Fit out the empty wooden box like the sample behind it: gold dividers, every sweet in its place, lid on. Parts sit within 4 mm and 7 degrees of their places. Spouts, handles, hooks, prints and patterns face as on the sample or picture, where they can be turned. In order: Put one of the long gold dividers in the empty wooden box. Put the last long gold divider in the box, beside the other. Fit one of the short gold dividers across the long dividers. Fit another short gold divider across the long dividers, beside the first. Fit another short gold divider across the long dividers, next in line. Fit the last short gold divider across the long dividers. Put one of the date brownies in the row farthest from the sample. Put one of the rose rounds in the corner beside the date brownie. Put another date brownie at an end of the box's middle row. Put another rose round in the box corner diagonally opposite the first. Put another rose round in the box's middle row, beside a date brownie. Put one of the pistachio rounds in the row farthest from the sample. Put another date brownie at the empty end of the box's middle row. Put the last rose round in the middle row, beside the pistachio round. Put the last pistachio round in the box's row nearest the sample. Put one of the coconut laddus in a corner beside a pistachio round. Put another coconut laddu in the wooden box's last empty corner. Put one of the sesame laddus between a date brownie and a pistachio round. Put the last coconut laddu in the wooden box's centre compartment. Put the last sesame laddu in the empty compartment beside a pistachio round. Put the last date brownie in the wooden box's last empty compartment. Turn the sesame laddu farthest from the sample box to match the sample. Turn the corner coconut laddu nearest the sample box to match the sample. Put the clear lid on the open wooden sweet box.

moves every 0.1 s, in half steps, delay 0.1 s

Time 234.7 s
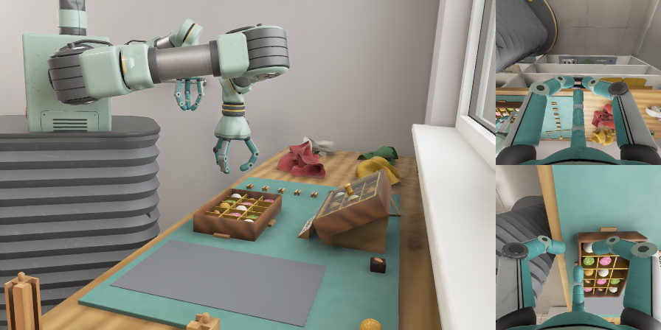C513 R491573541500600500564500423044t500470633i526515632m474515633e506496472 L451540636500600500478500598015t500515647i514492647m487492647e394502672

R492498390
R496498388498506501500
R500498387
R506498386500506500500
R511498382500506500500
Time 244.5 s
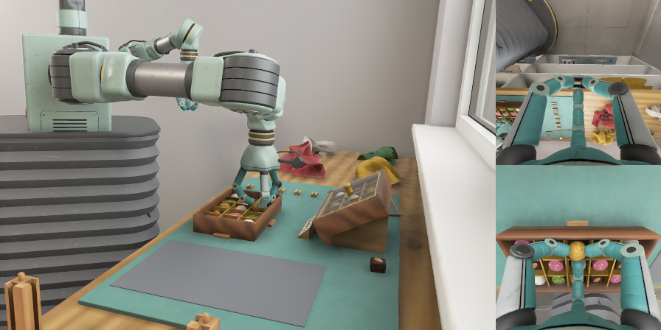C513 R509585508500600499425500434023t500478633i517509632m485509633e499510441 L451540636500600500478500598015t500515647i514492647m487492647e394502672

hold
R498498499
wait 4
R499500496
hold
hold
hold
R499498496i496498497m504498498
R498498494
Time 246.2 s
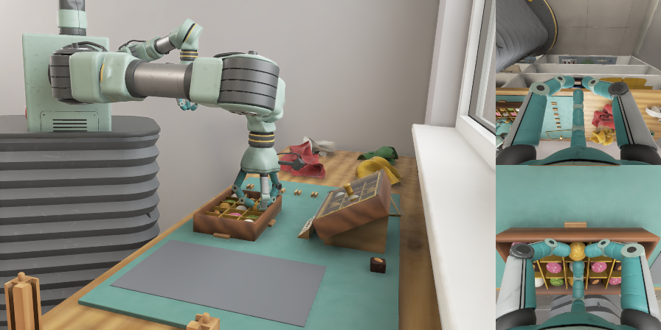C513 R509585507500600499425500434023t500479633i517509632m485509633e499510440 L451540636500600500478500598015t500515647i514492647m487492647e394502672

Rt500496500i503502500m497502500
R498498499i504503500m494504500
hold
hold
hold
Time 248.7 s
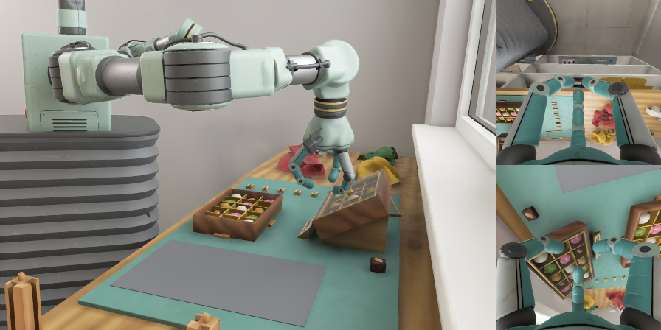C513 R543560464506598517463486592048t500468633i527516633m472516633e481507414 L451540636500600500478500598015t500515647i514492647m487492647e394502672

R547518432514582511500
R541540440511572509500
R531568456509554508500
R521588473506536507500
R512596492
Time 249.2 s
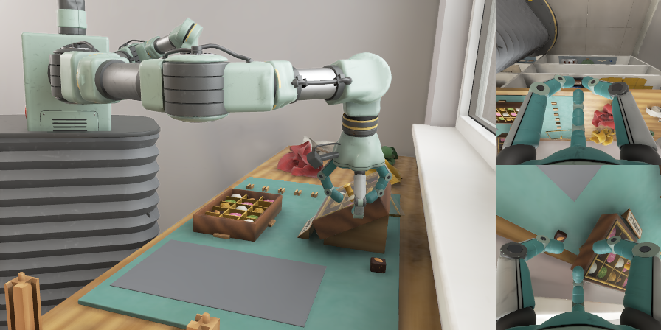C513 R553568451509597522517477596047t500468633i527516633m473515633e481513414 L451540636500600500478500598015t500515647i514492647m487492647e394502672

R508588506e511534516
R503566512e513524515
R503542510
R507522504
R518506497
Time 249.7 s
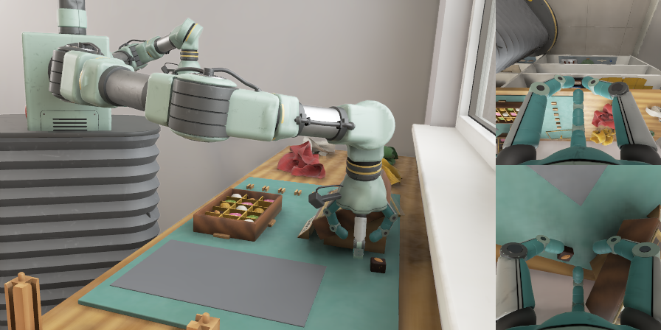C513 R555585452508597522522476595047t500468633i527516633m472515633e483518417 L451540636500600500478500598015t500515647i514492647m487492647e394502672

R534498488
R545496484
R542496486
R530498489
hold
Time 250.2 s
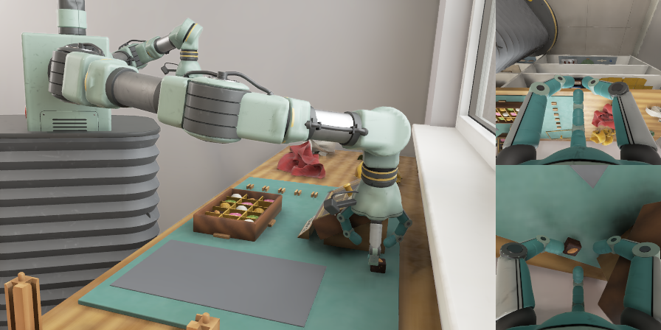C513 R563585450508597523522476595047t500468633i527516633m472515633e489519424 L451540636500600500478500598015t500515647i514492647m487492647e394502672

hold
hold
R498496501
hold
hold
hold
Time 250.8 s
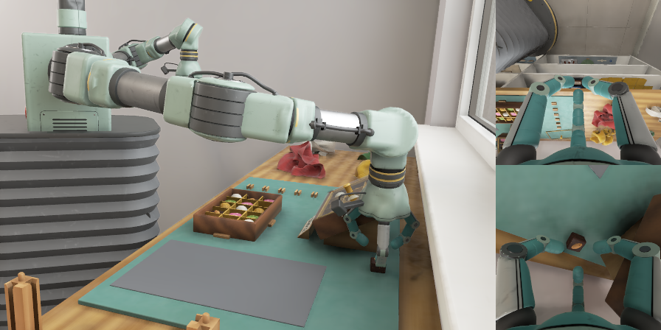C513 R564585449509597522522476595047t500468633i527516633m472515633e489519425 L451540636500600500478500598015t500515647i514492647m487492647e394502672

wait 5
R499502504
R500510506
R500520508
R500524506499500498500
R499524502
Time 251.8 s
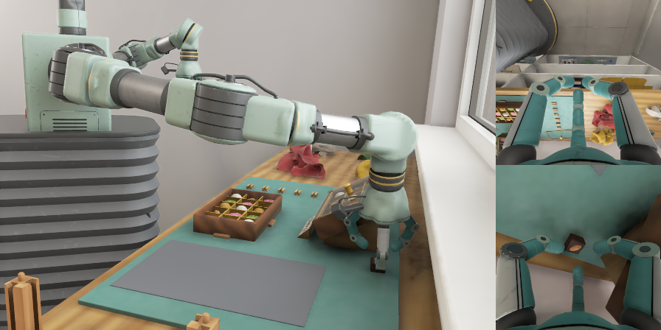C513 R564588450509597522522476595047t500468633i527516633m472515633e490521426 L451540636500600500478500598015t500515647i514492647m487492647e394502672

R498518501
R496514501
R496510501
hold
hold
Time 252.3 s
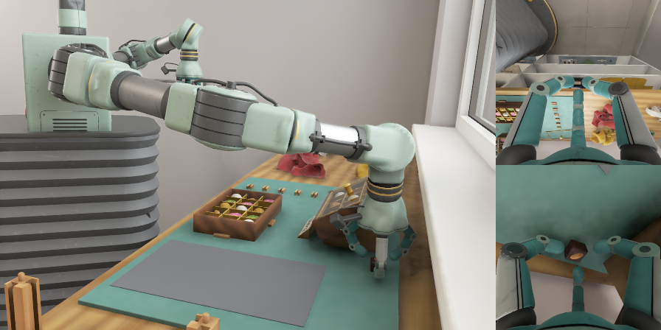C513 R564592451509597522522476595047t500468633i527516633m472515633e490522426 L451540636500600500478500598015t500515647i514492647m487492647e394502672

hold
R498498501t500503500i497498500m504498500
Rt500504500i496497500m505498500
Rm505498500
Rt500505500i496498500m505497500
Rt500506500i496498500m505497500
Ri496498500m505497500
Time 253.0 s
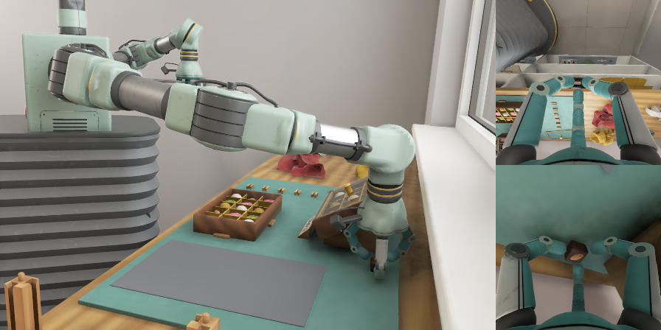C513 R565592451509597522522476595036t500474633i523513632m478513633e490523426 L451540636500600500478500598015t500515647i514492647m487492647e394502672

Rt500504500i496498500m505497500
Rt500499499i499500499m501499499
Rt500501498i497498498m504498497
Rt500503497i495497496m506497495
R495496497i495497497m505497497
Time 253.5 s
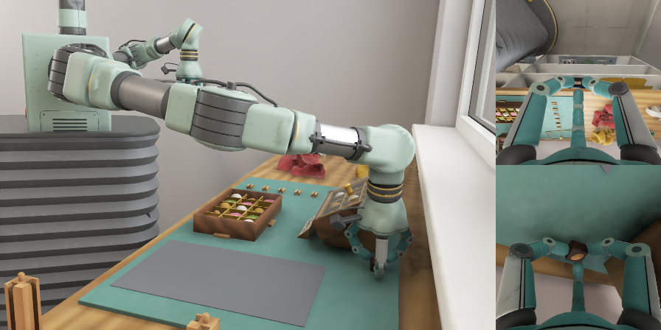C513 R565592451509597522522476595030t500476632i521512632m481511633e490523426 L451540636500600500478500598015t500515647i514492647m487492647e394502672

R491488490i494497498m505497498
R482480480
R470480463i496498499
R459486452t500504498
R461492453
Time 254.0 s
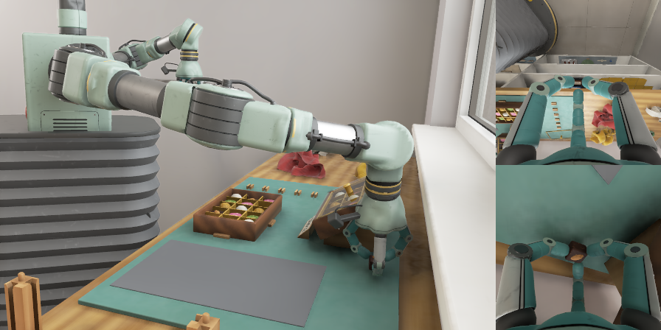C513 R561590446509597522522476595028t500476632i519511632m482510632e486521420 L451540636500600500478500598015t500515647i514492647m487492647e394502672

R471496465
R484502482
R491508492
R496510499
R498508499t500503499i497498498m503498498
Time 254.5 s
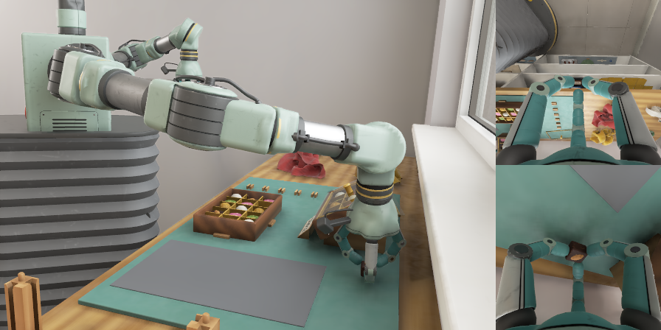C513 R557591440509597522521476595028t500477632i519511632m482510632e483521416 L451540636500600500478500598015t500515647i514492647m487492647e394502672

R498502501t500501500i499499500m501499500
Rt500499500i501500500m499500500
Rt500498500i502501500m498501500
Rt500496500i503502500m497502500
Rt500495500i504503500m496503500
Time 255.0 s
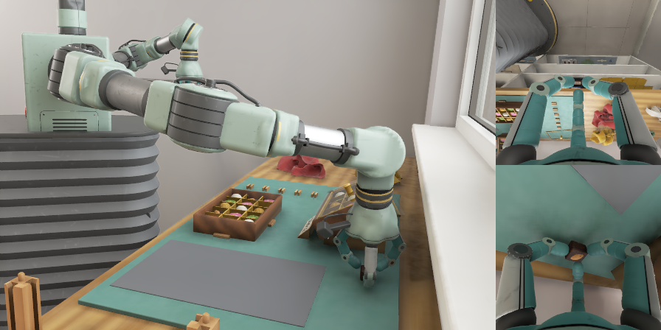C513 R557592440509597522522476595032t500475633i521512632m480511633e483521417 L451540636500600500478500598015t500515647i514492647m487492647e394502672

Rt500494500i506504500m493505500
hold
hold
Rm498501500
hold
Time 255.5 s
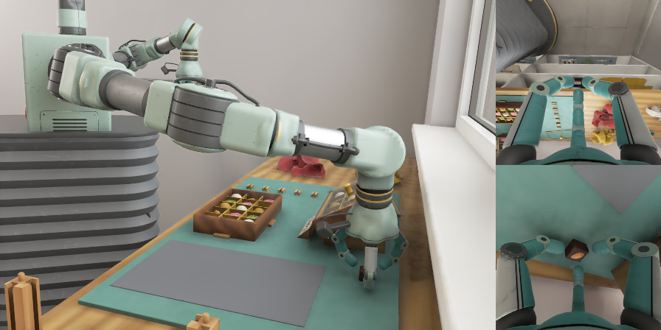C513 R557592440509597522522476595047t500468633i527516632m473516633e483521417 L451540636500600500478500598015t500515647i514492647m487492647e394502672

hold
R498486501498500501500
R496472501493500504500
R496462501485500506500
R496460501478500509500
R499468502474500510500
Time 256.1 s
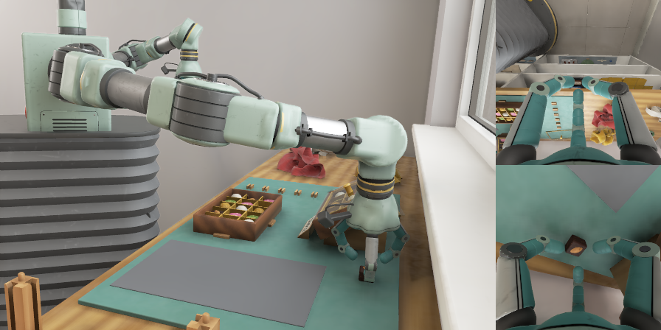C513 R557587440506599515522484596047t500468633i527516632m473516633e484518418 L451540636500600500478500598015t500515647i514492647m487492647e394502672

R501480504474500512500
R501492504478500511500
R501496504485500506500
hold
R496496501496500501500
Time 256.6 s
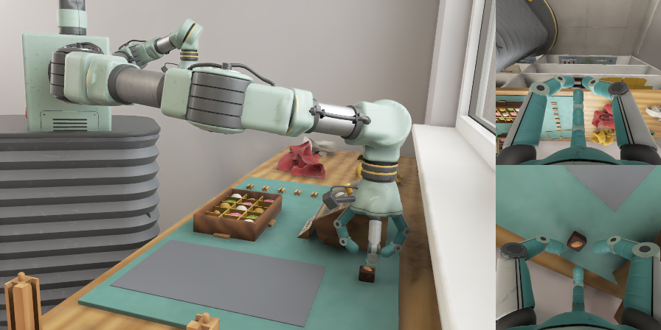C513 R557585441500600501523499597047t500468633i527516632m473516633e489515423 L451540636500600500478500598015t500515647i514492647m487492647e394502672

hold
hold
R498498499
hold
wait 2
R498502501500504500500
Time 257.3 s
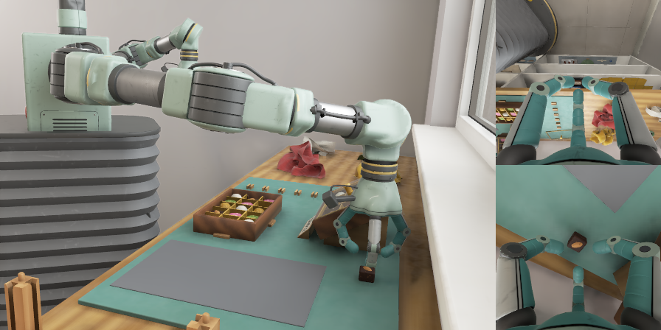C513 R557585440500600500523500597047t500468633i527516632m473516633e489515423 L451540636500600500478500598015t500515647i514492647m487492647e394502672

R498508501500508500500
R496514501500510500500
R496518501500508500500
R496518501
R498516501
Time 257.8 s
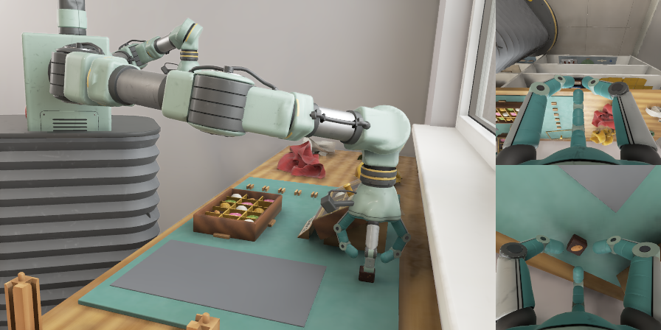C513 R557589440500600500528500596047t500468633i527516632m473516633e489517424 L451540636500600500478500598015t500515647i514492647m487492647e394502672

R498512501
R498510501t500503500i497498500m504498500
Rt500504500i496498500
Rm504497500
Rt500505500i496498500m504497500
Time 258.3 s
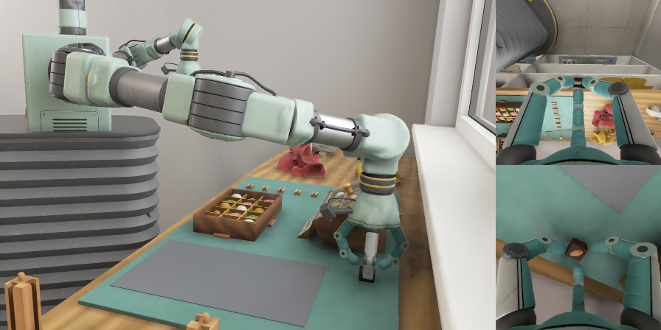C513 R557591441500600500528500596040t500472633i524514632m476514633e489518424 L451540636500600500478500598015t500515647i514492647m487492647e394502672

Rt500506500i496498500m504497500
Ri496498500m505498500
Rt500503500i496498500m505498500
Rt500503500i496498500m505498500
Rt500499500i501500500m502499500
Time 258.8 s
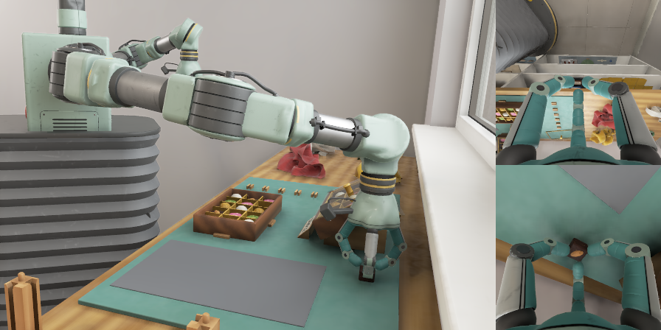C513 R557591441500600500528500596029t500477633i520512633m482511633e489518424 L451540636500600500478500598015t500515647i514492647m487492647e394502672

Rt500500499i498498499m503498498
R498496499t500501498i496498497m504498496
R498486499i496498498m504498497
R498472501t500503499i495498498m504498498
R498444501
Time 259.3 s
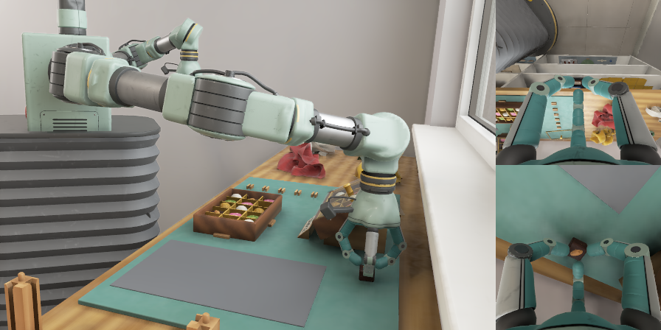C513 R557589440500600500528500596028t500477632i520511632m483510632e489518424 L451540636500600500478500598015t500515647i514492647m487492647e394502672

R496418501
R493398506502494499500i496497498
R488388516500484500500
R481390533500464500500
R472398548500446500500
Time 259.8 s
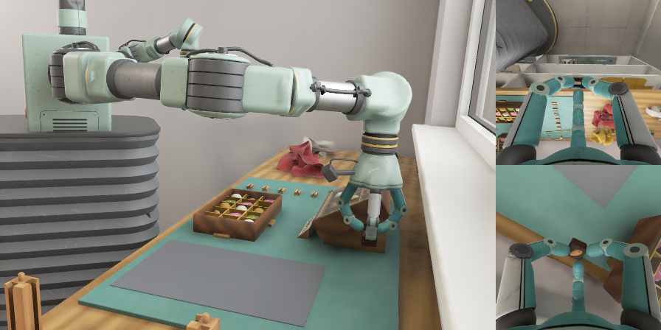C513 R556569443500600500519500598027t500477633i519511632m483510632e488508422 L451540636500600500478500598015t500515647i514492647m487492647e394502672

R464424563500430500500
R458452569500420500500
R455476574500416500500
R456490576500414500500
R456496576500414500500
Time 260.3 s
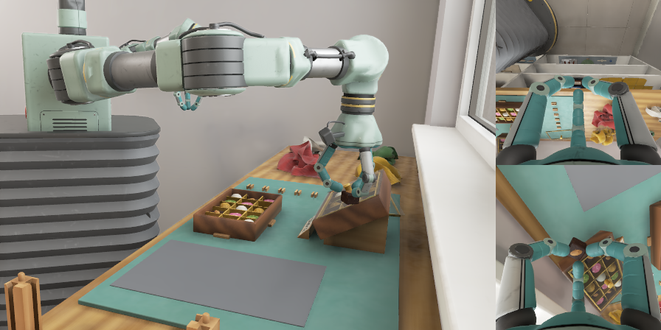C513 R547559458500600500462500592027t500477633i519510632m483510632e486502421 L451540636500600500478500598015t500515647i514492647m487492647e394502672

R456498576501414502500
R456496576501414502500e511486517
R456496578500412500500e514486521
R456498578500412500500e515486523
R456498576502414499500
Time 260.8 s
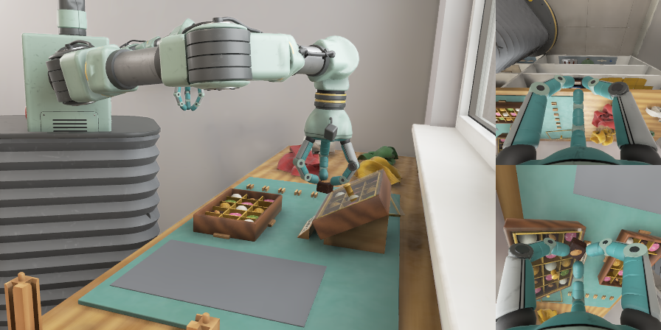C513 R538559474500600500413500549027t500477633i519510632m483510633e488499424 L451540636500600500478500598015t500515647i514492647m487492647e394502672

R458498575502414501500t500503498m503497498
R456498576501414502500
R458498575500414500500
R456498576500414500500
R455496574502414499500
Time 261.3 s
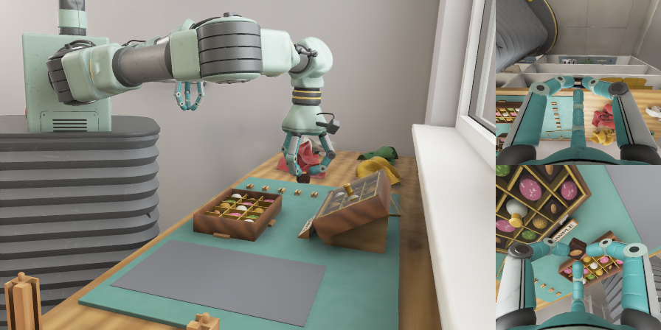C513 R528559491500600500401500485027t500477632i519510632m483509633e492497430 L451540636500600500478500598015t500515647i514492647m487492647e394502672

R455498574502414499500
R457504573500414500500
R458516575500414500500
R458538575501414502500
R456556571501416502500
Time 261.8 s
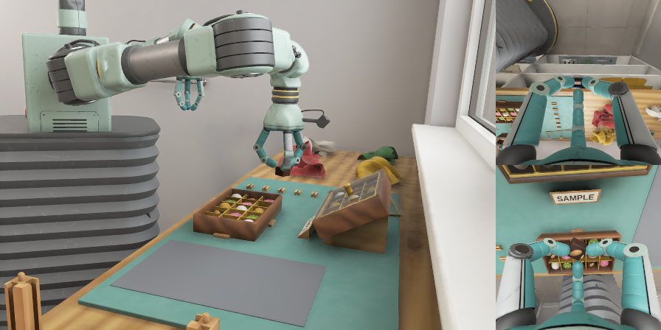C513 R519562507500600500431500428027t500477632i519510632m482509633e498496441 L451540636500600500478500598015t500515647i514492647m487492647e394502672

R462566561500426500500
R469566551502440499500
R479560533502460499500
R487554519502476499500
R492546507
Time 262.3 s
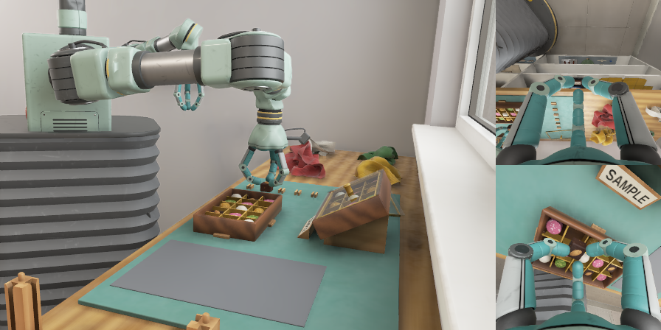C513 R513575518500600500465499406027t500477632i519510632m482509633e502501449 L451540636500600500478500598015t500515647i514492647m487492647e394502672

R496538501
R498530499
R499524498
R499516498500500500500
R499510498
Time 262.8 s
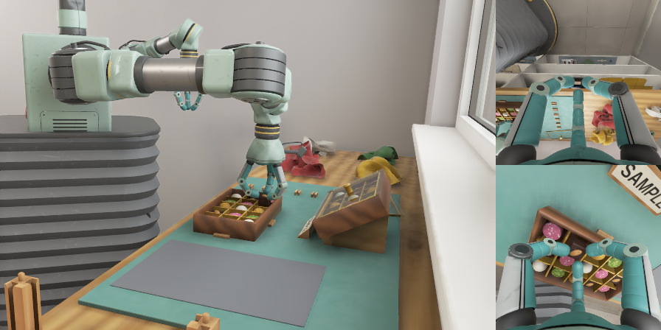C513 R512583518500600500468500405027t500477632i519510632m482509633e503507451 L451540636500600500478500598015t500515647i514492647m487492647e394502672

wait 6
R499498496
hold
hold
hold
hold
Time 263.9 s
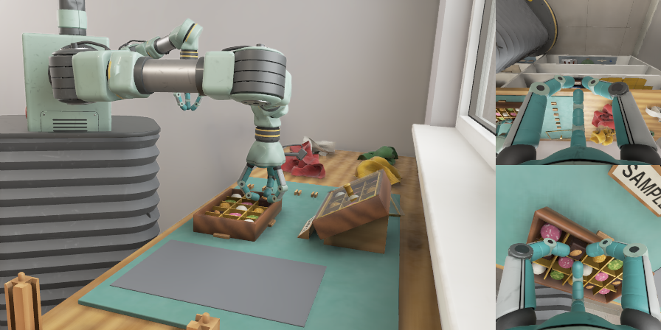C513 R512584518500600500468500405027t500477632i519510632m482509633e503507450 L451540636500600500478500598015t500515647i514492647m487492647e394502672

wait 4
R498500499
R496500499500498500500
R496502499
Ri498498499m503499499
Rt500501500i499499500m501500500
Rt500499500i501500500m499500500
Rt500497500i502501500m498501500
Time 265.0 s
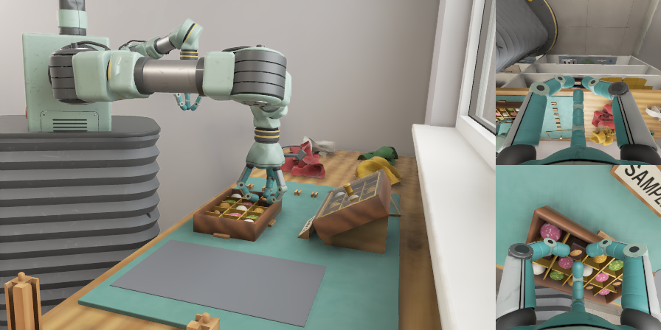C513 R512584518500600500469500405027t500477632i519510632m482509633e503507451 L451540636500600500478500598015t500515647i514492647m487492647e394502672

Rt500496500i503502500m496502500
Rt500496500i504503500m494504500
hold
hold
Rm499501500
